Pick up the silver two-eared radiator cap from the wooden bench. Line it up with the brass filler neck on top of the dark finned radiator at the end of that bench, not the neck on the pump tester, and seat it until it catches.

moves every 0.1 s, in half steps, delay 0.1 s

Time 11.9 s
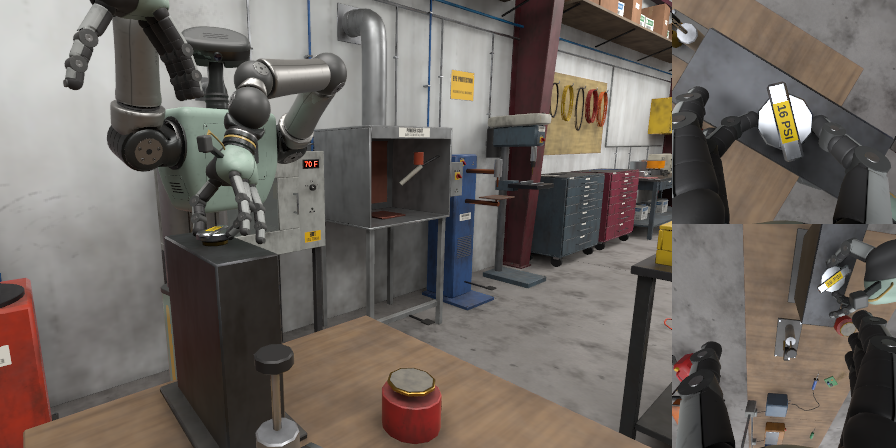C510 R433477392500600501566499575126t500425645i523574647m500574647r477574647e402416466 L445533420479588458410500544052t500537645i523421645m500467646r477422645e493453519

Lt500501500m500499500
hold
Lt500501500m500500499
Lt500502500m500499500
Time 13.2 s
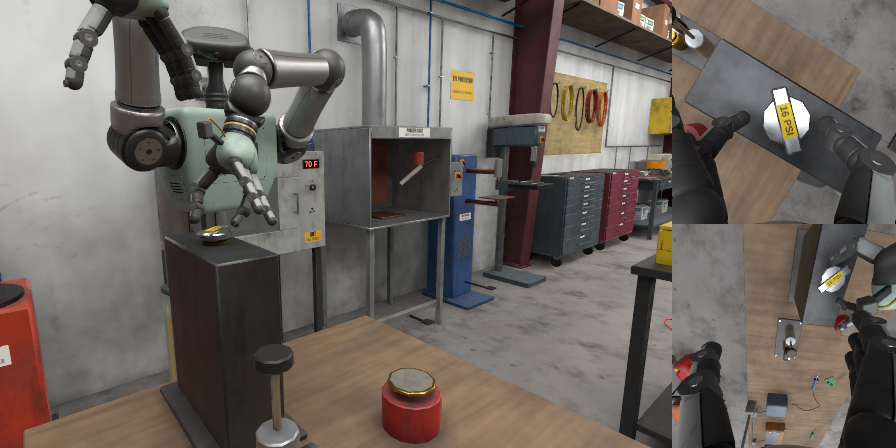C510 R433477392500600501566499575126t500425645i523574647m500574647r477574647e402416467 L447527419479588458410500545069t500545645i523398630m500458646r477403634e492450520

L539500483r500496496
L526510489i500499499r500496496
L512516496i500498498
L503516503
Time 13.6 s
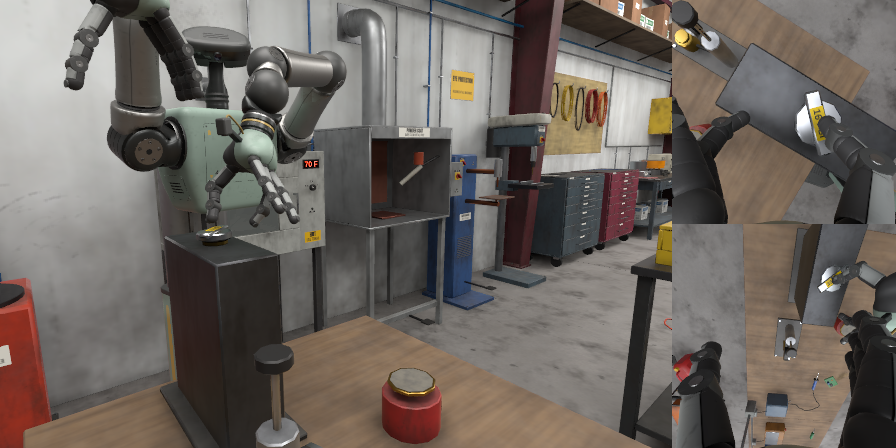C510 R434478392500600501566500575126t500425645i523574647m500574647r477574647e402416467 L455527415479588458411500545070t500545645i523399631m500457646r477400631e493452519

L500516504
L500520504
L500524504
L500528504
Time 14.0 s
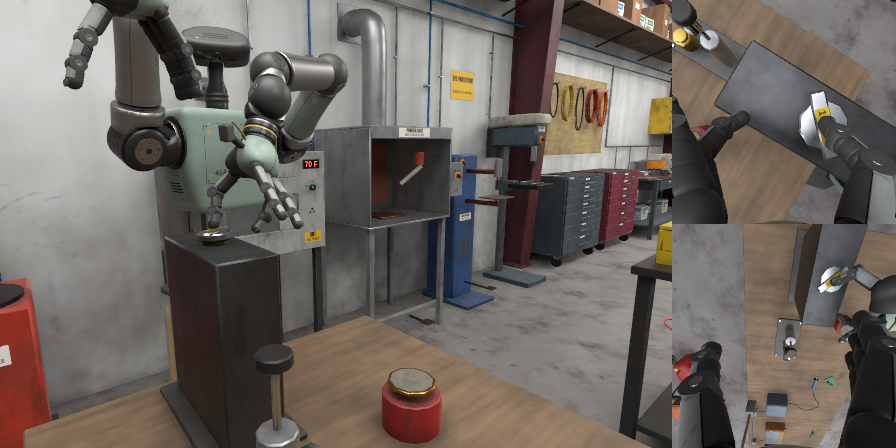C510 R433477392500600501566500575126t500425645i523574647m500574647r477574647e402416467 L455529414478588458410499545069t500545644i523399631m500457646r477397629e494453519

L500532504t500500501
L499536504
L498538506
Lt500499502
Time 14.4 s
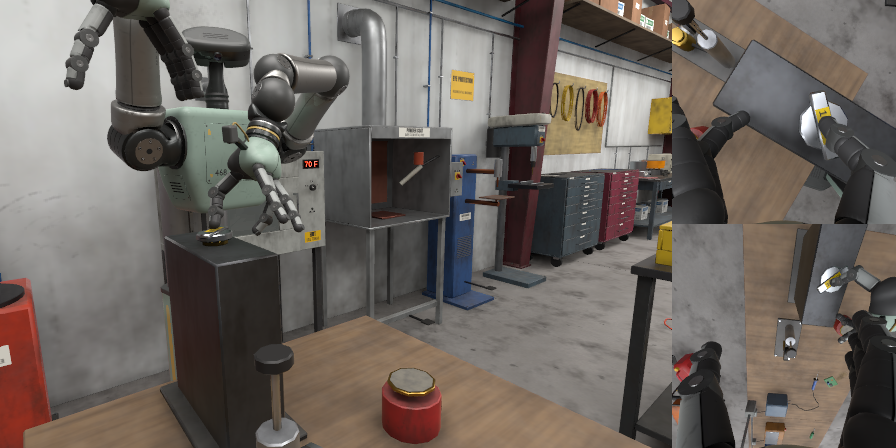C510 R433477392500600501566500575126t500425645i523574647m500574647r477574647e402416466 L456529414476587458410496544070t500545644i523399631m500457646r477397629e495455519

hold
hold
L497516507t500499502
L498492510
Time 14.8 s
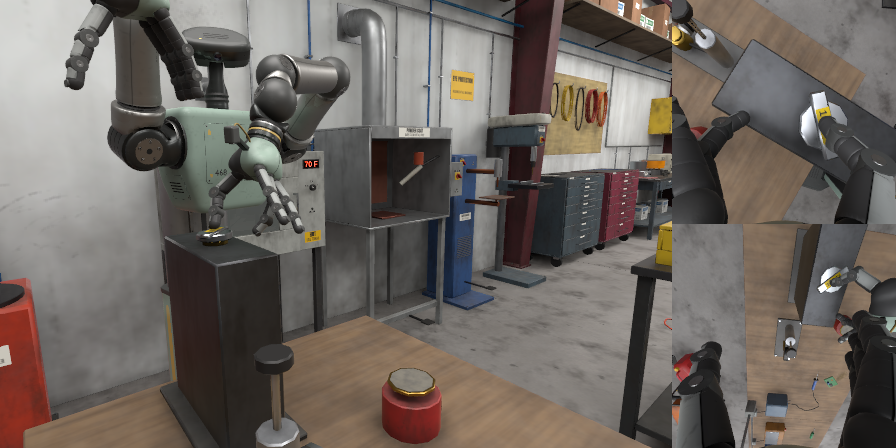C510 R433477392500600501566500575126t500425645i523574647m500574647r477574647e402416466 L456529414474587458410495544070t500545644i523399631m500457646r477397629e495455519

L503458520t500499502
L508424533
L519410549t500500499
L525416557
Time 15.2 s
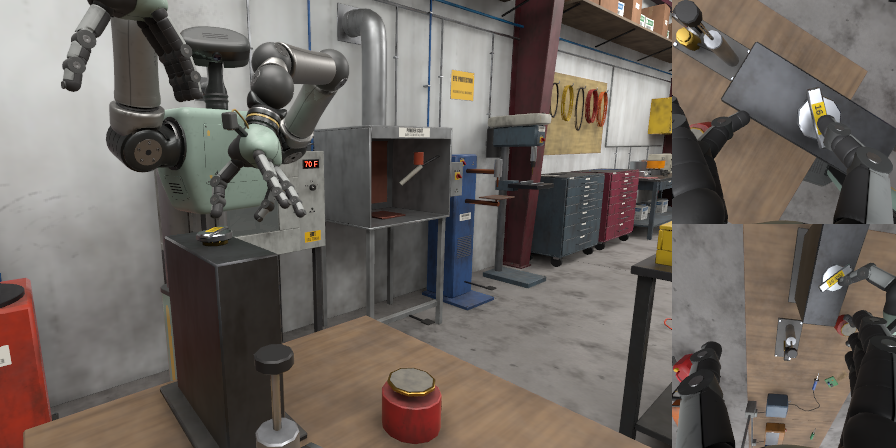C510 R433478391500600501566499575126t500425645i523574647m500574647r477574647e401416466 L457522417478588459410499544069t500544646i523399631m500457646r477397629e495449523

L523440550
L516460535
L509482516
hold
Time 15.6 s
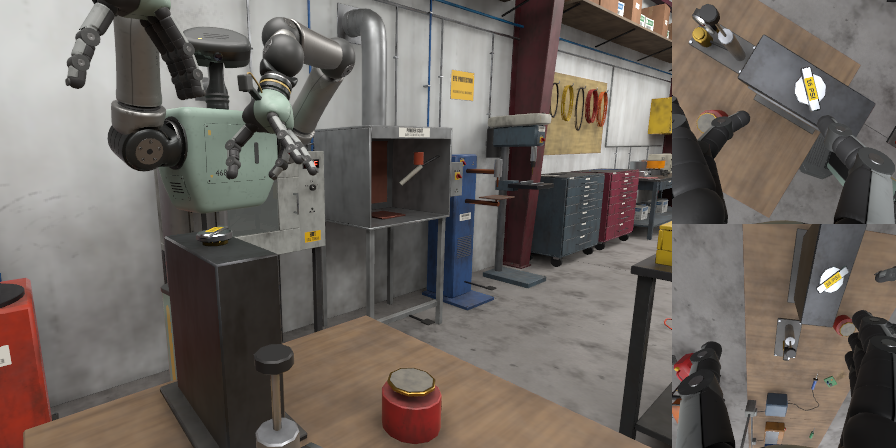C510 R434477393500600501566500575126t500425645i523574647m500574647r477574647e401416467 L462508427479588458410500544069t500544645i523399631m500457646r477397629e499440532

hold
hold
hold
hold
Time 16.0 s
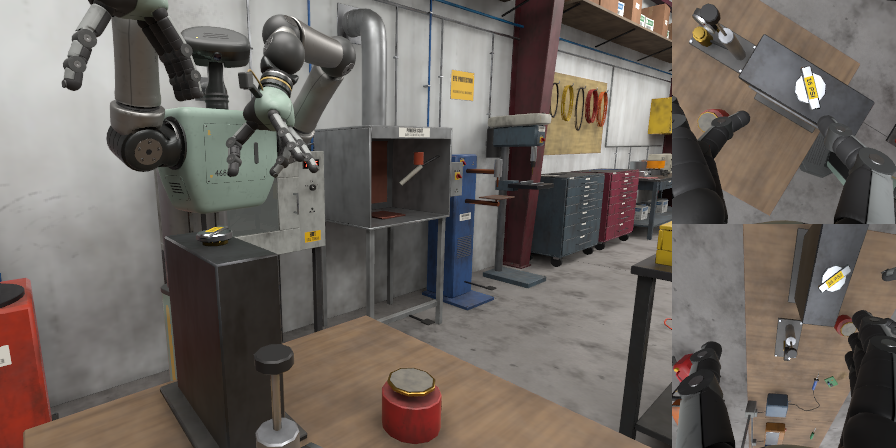C510 R433478391500600501566499575126t500425645i523574647m500574647r477574647e401416466 L462508427479588458410500545069t500544645i523399631m500457646r477397629e499440533

L502498505
L502498505
hold
hold
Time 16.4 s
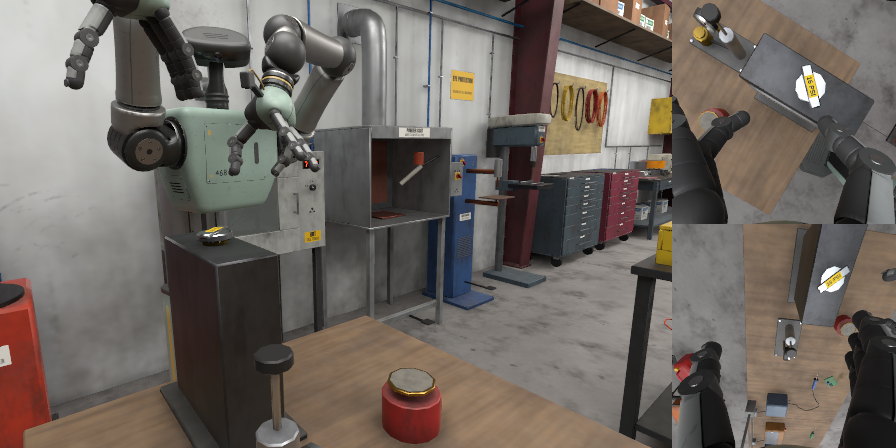C510 R434477392500600501566500575126t500425645i523574647m500574647r477574647e402416467 L462507428479588458410500545069t500544645i523399631m500457646r477397629e500440533

hold
L500498506
hold
hold
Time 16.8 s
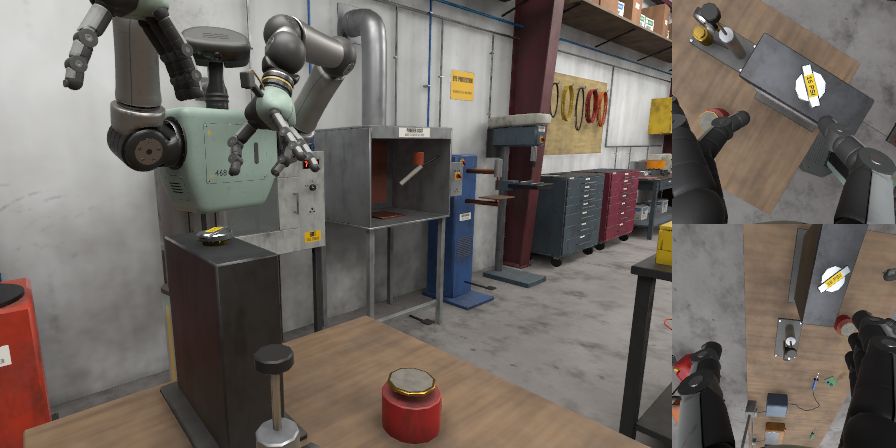C510 R433477392500600501566499575126t500425645i523574647m500574647r477574647e401416467 L462507428479588458410500545069t500544645i523399631m500457646r477397629e500440533

hold
hold
hold
hold
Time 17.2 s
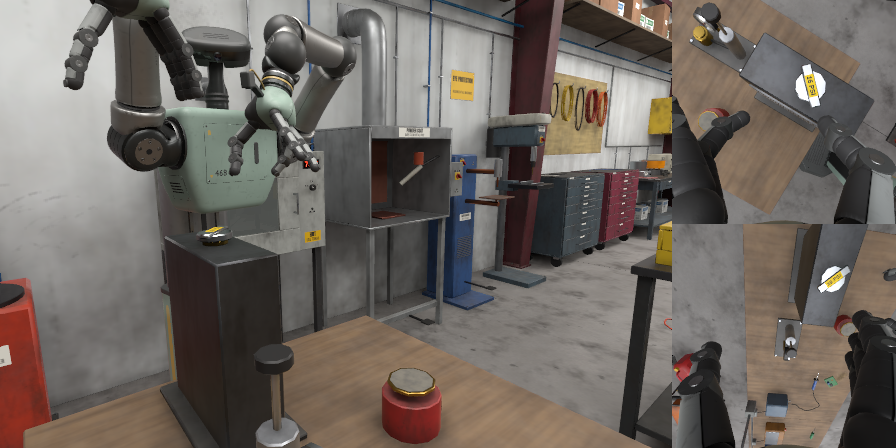C510 R433477392500600501566500575126t500425645i523574647m500574647r477574647e402416467 L462507428479588458410500545069t500544645i523399631m500457646r477397629e500440533

hold
hold
hold
hold
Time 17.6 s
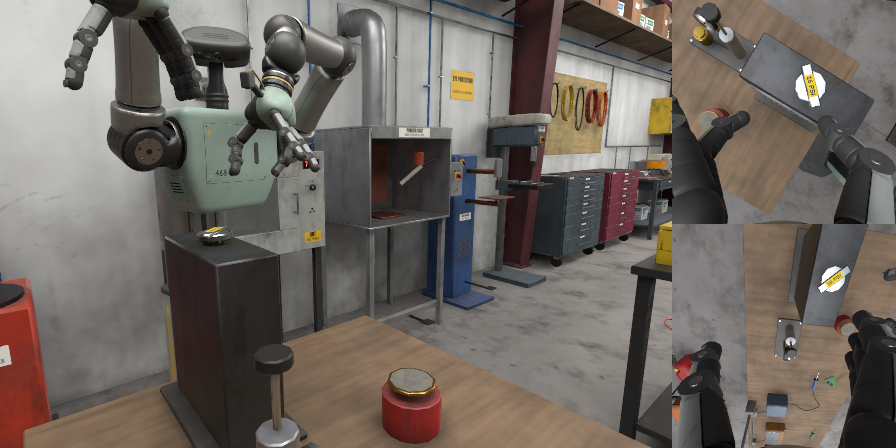C510 R433477392500600501566499575126t500425645i523574647m500574647r477574647e402416467 L462507428479588458410500545069t500544645i523399631m500457646r477397629e500440533

done
